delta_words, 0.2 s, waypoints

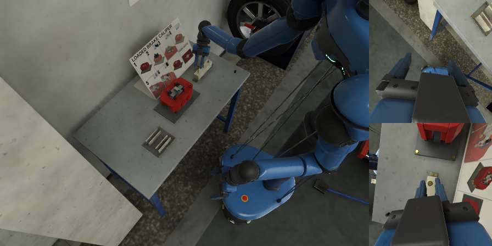R 63 1170 1033, -15 87 -48, -95 0 30, 24. L 105 1071 281, -48 88 1, 1 0 100, 94. Base. Camera 1274, -2 88 48, 100 2 0

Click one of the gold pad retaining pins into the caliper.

R left 1 tipaway 0 close 24 L right 0 B500500500
